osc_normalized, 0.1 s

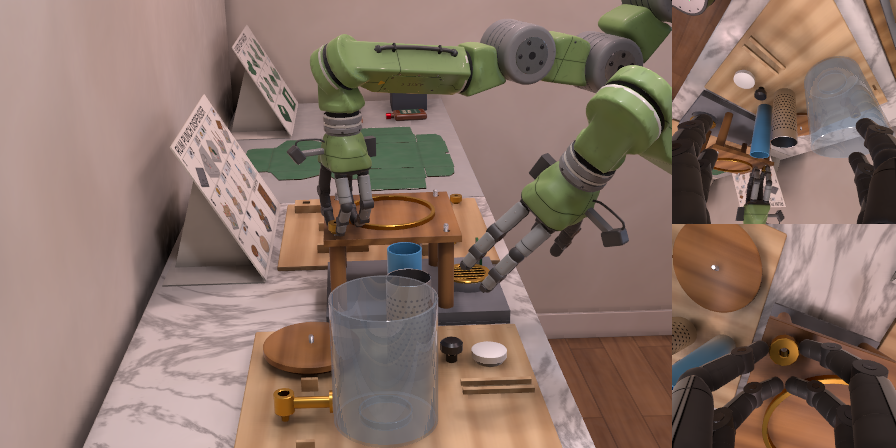R 667 -79 176, 0 0 -100, 21 -98 0, 27, tips 19 -21 146, 18 22 146, -18 8 142, -18 -9 142. L 513 274 242, 33 -47 -82, 82 57 0, 126, tips 18 74 146, 18 -74 147, -18 -74 147, -18 74 146. Base. Camera 904 1312 697, -15 -93 -35, -98 17 -4

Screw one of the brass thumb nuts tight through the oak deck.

[0.019, -0.012, 0.001, 0.001, 0.001, 0.338, 0.53, 0.000, 0.000, 0.000, 0.000, 0.000, 0.000, 0.000, 0.026, 0.006, 0.000, -0.026, 0.006, 0.000, 0.000, 0.000, 0.000, 0.000, 0.000, -1.00, 0.000, 0.000, 0.000, 0.000, 0.000, 0.000, 0.000, 0.000, 0.000, 0.000, 0.000, 0.000, 0.000, 0.000, 0.000]
